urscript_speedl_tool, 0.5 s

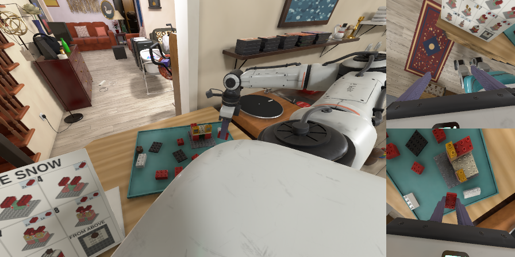R 144 448 491, 0 100 0, 38 0 93, 30. L -301 149 -210, 0 100 0, 50 0 87, 128. Base. Head -60 40. Camera 531, 0 65 76, 100 0 0

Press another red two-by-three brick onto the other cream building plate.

speedl(in_tool([0.134, 0.057, -0.108, -0.01, 0.00, 1.51]), a=5) # right
rq_move(215) # right
speedl(in_tool([0.000, 0.000, 0.000, 0.00, 0.00, 0.00]), a=5) # left
rq_move(0) # left
set_base([0.000, 0.000, 0.000])
set_head([0.00, 0.00])
